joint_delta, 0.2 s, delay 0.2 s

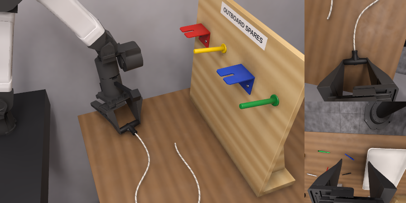R joints 0 27 93 59 91 -3, 399 -301 81, 1 -1 -100, -7 100 -1, 75. L joints -11 19 127 31 74 105, 384 272 15, 9 -27 -96, -90 -43 3, 64. Camera 325 -321 644, 16 72 -68, 97 -22 -1

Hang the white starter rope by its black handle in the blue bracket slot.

L500483492524500497490
